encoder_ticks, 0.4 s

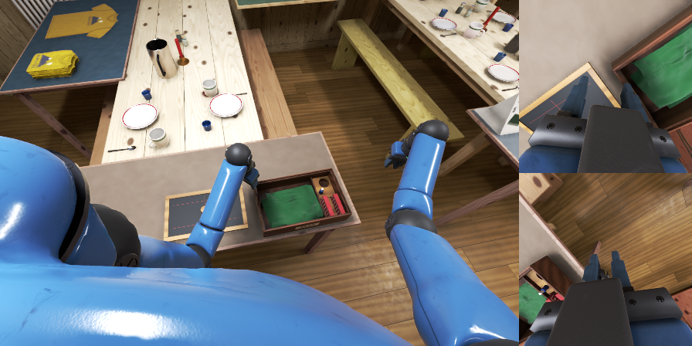R joints 11 40 60 3 -90 -16, 688 -327 162, 17 1 -98, 8 -100 0, 22. L joints -4 2 109 0 -101 -14, 475 187 119, 17 -1 -98, -31 -95 -4, 56. Torso joints 723. Base. Camera 95 20 867, 49 15 -86, 29 -96 0
2178,2502,2725,2079,1027,1867,22,2000,2067,3293,2047,897,1890,56,723,0,0,2048

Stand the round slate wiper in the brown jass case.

2177,2502,2725,2079,1027,1867,22,2158,2001,3356,2036,910,1915,56,723,0,0,2048
